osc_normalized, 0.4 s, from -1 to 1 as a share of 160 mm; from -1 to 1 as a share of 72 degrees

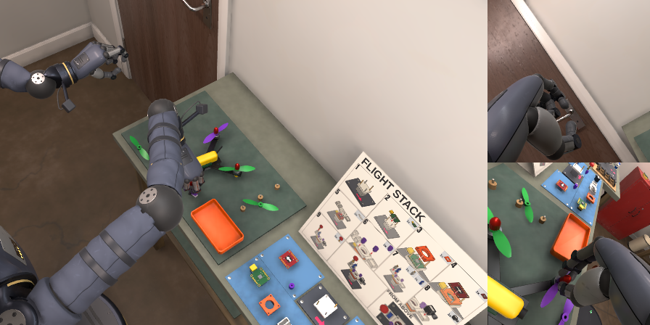R 570 -68 63, 0 0 -100, -10 -99 0, 6, tips 16 36 124, 24 56 126, 6 57 126, -10 40 63, -21 39 57. L 599 272 209, 80 -10 -58, -58 7 -81, 11, tips 17 -28 107, 18 -65 107, 6 -44 74, -10 -40 66, -21 -39 60. Camera 176 -637 1246, 39 38 -84, 76 -64 6

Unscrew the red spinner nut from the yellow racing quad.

[-0.003, 0.002, 0.001, -0.001, 0.001, 0.588, 1.00, -0.003, 0.016, -0.006, -0.001, -0.008, -0.004, 0.001, -0.008, -0.003, 0.001, -0.001, -0.024, 0.003, 0.007, -0.014, 0.000, 0.000, 0.000, 0.000, 0.000, 0.000, 0.77, 0.000, 0.000, 0.000, 0.000, 0.000, 0.000, 0.000, 0.000, 0.000, 0.000, 0.000, 0.000, 0.000, 0.000, 0.000]
